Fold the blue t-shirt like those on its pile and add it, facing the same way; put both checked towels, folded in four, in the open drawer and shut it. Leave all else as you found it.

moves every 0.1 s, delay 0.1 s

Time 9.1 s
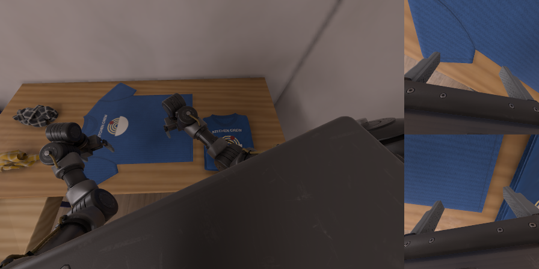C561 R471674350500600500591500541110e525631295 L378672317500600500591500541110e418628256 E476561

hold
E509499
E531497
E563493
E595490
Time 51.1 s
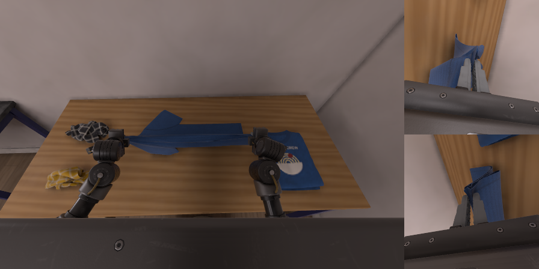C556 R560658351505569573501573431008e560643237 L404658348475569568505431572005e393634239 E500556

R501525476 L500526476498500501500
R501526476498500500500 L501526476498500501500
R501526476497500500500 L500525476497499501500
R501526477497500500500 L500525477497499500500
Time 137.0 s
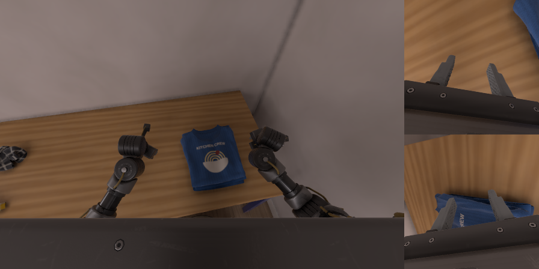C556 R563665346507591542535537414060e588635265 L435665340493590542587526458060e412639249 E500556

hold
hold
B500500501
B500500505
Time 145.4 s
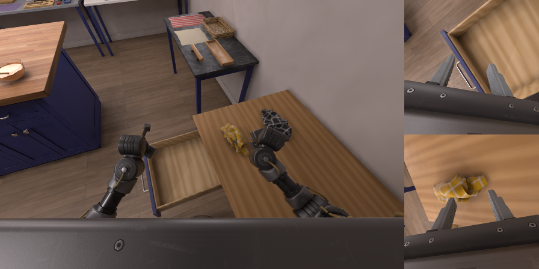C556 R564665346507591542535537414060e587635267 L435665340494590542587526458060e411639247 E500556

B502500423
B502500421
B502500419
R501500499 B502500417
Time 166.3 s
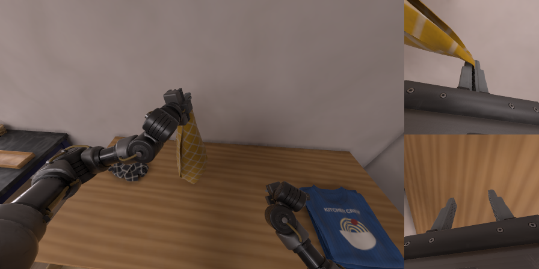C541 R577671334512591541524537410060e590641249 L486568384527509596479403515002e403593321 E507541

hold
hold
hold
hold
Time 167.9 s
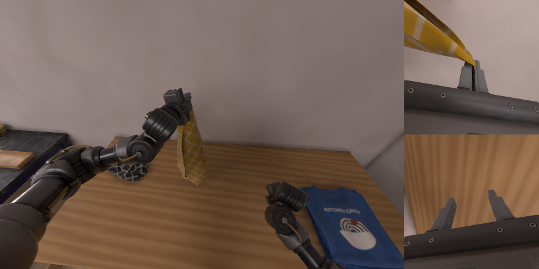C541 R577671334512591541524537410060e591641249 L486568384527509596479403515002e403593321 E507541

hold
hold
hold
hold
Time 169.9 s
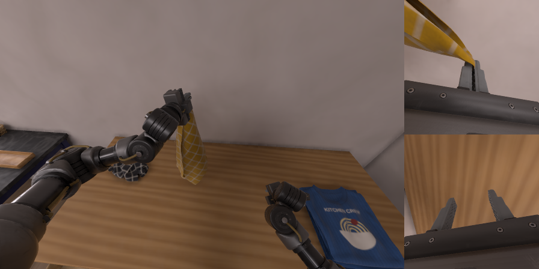C541 R577671334512591541524537410060e591641249 L486568384527509596479403515002e403593321 E507541

hold
hold
hold
hold
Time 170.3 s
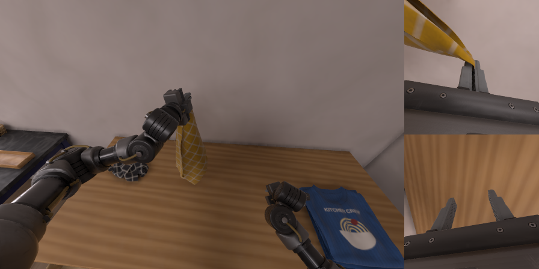C541 R577671334512591541524537410060e591641249 L486568384527509596479403515002e403593321 E507541

hold
hold
hold
hold
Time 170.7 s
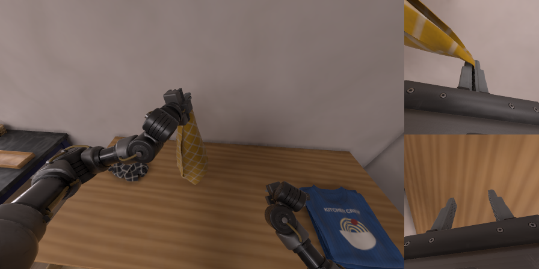C541 R577671334512591541524537410060e591641249 L486568384527509596479403515002e403593321 E507541

hold
hold
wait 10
R487501498503493498500
R474502496506487496497
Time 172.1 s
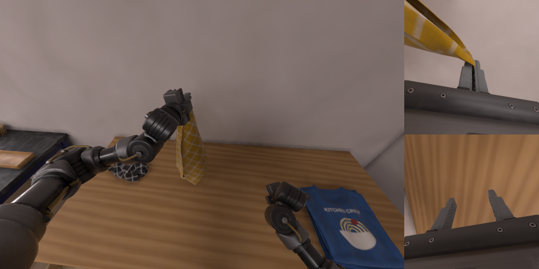C541 R574671333511590543529538412060e589642248 L486568384527509596479403515002e403593321 E507541

R469502494507485495500
R469501495508484495500
R469501496508484495496
R469502497508484495497
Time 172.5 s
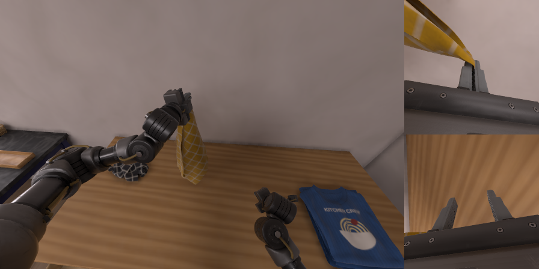C541 R561672332506584554551544426055e573647236 L486568384527509596479403515002e403593321 E507541

R469502498508484495500
R469502498508485495500
R469502500508485495500
R469502501508484495497
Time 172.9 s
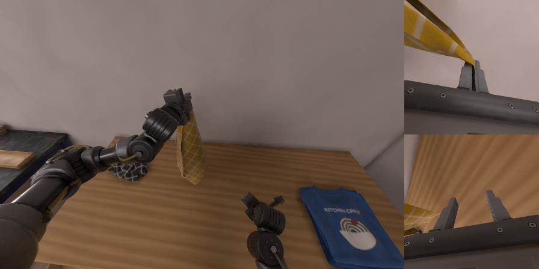C541 R546673332497576565572547449051e558648223 L486568384527509596479403515002e403593321 E507541

R468502501508484495500
R468501502508484495500
R468501503508485494500
R469501504509486492500
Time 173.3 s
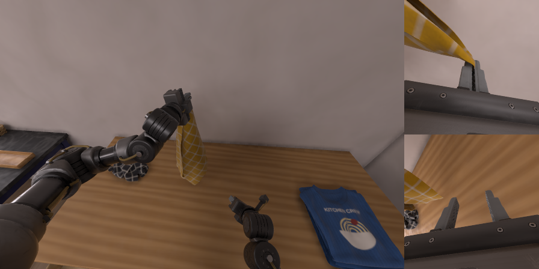C541 R534673332489569571584545470051e557648219 L486568384527509596479403515002e403593321 E507541

R470501505510486491500
R470501505509486491500
R470501506509486491500
R470502507510486492500
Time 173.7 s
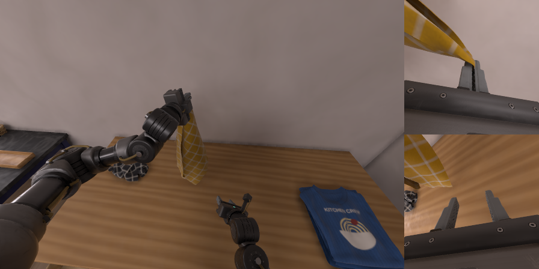C541 R519674335481559578594533498051e558648221 L486568384527509596479403515002e403593321 E507541

R469502507510486492500
R469501507509486491500e505501514
R469501508509486491500
R470502509510486491500
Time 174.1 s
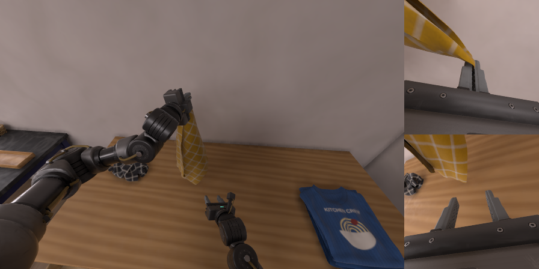C541 R505675339471551581596519522051e559648227 L486568384527509596479403515002e403593321 E507541

R469502510510486491500
R469501511509486492500
R468501511509486492500
R471501511509487492500
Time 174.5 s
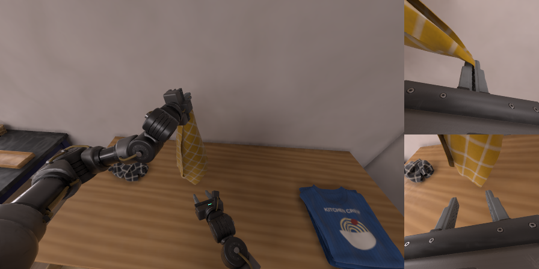C541 R493675343462544581591504541051e559647236 L486568384527509596479403515002e403593321 E507541

R482501507505492495500
R495500502502497498500
hold
hold
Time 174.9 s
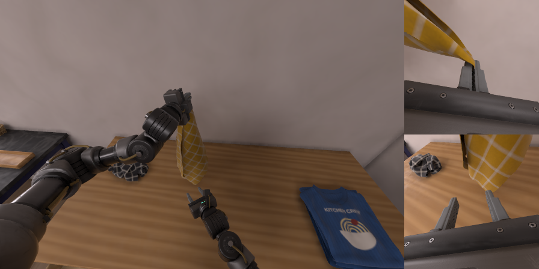C541 R488675345458542580588497548051e558647239 L486568384527509596479403515002e403593321 E507541

hold
hold
hold
hold
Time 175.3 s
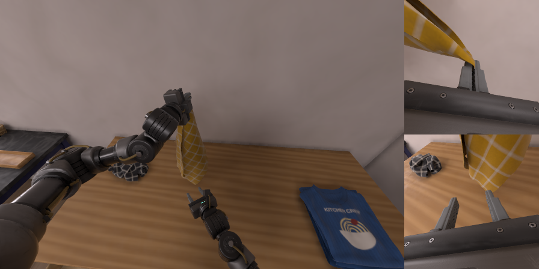C541 R488676345458542580588497548051e559647239 L486568384527509596479403515002e403593321 E507541

hold
hold
R490499513500500501496
R481498527501500501493
R479498531502500501500
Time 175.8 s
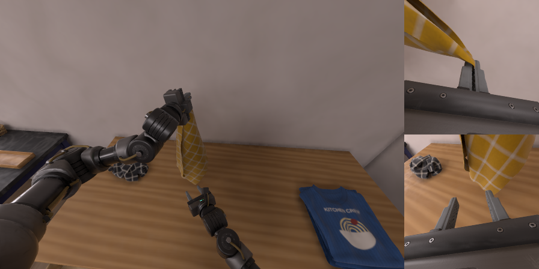C541 R484675351457541581588497548044e554645245 L486568385527509596479403515002e403593321 E507541

R481499527502500501500
R489499515e499493523
Re515496521
R502499499e520496519
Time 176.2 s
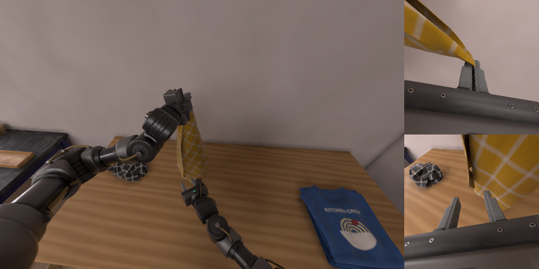C541 R479675358457539581588497548044e553642255 L486568384527509596479403515002e404593321 E507541

Re518495519
Re517493520
R497500504500500500497e510492519
R491500512501500501500e496492517
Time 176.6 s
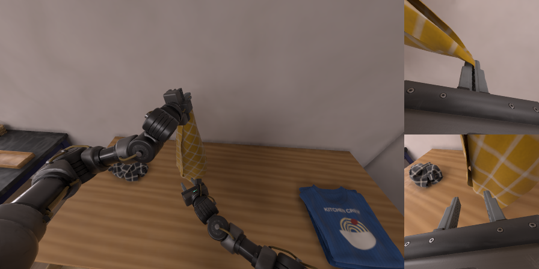C541 R478675359457539582588497548041e559640264 L486568384527509596479403515002e403593321 E507541

R488500518e485492516
R487499519501499500500e482491514
R488500517e483490513
R490500516
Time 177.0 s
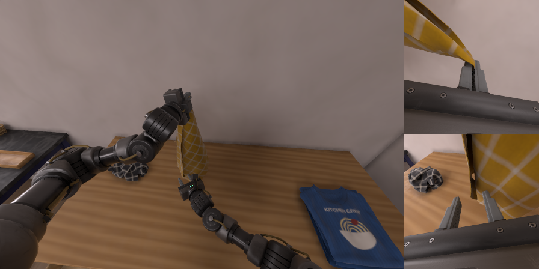C541 R474675367456537582588497548041e552636270 L486568384527509596479403515002e403593321 E507541

R491500513
R493500511
R495501508
hold
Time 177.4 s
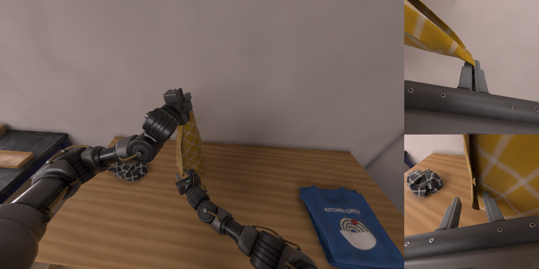C541 R470675372456537582588497548041e546632274 L486568384527509596479403515002e403593321 E507541

hold
hold
hold
hold
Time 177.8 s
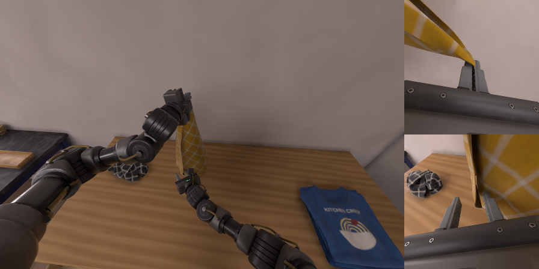C541 R470675372456537582588497548041e546632274 L486568384527509596479403515002e403593321 E507541

hold
hold
hold
R500499500
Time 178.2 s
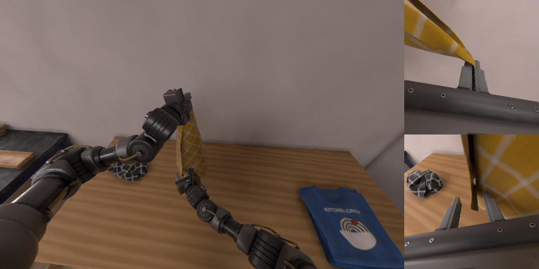C541 R470675372456537582588497548041e546632274 L486568384527509596479403515002e403593321 E507541

hold
hold
hold
hold
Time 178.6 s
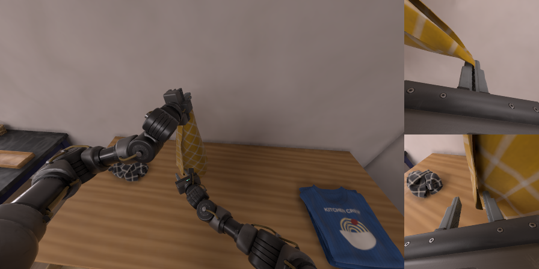C541 R470675372456537582588497548041e546632274 L486568384527509596479403515002e403593321 E507541

hold
hold
hold
hold
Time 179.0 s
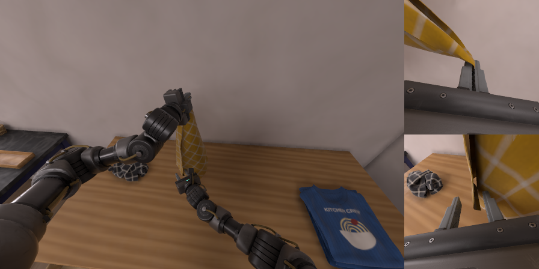C541 R470675372456537582588497548041e546632274 L486568384527509596479403515002e403593321 E507541

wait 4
R499501501500500500460
R499501502e498497505
R499500502e500497505
hold
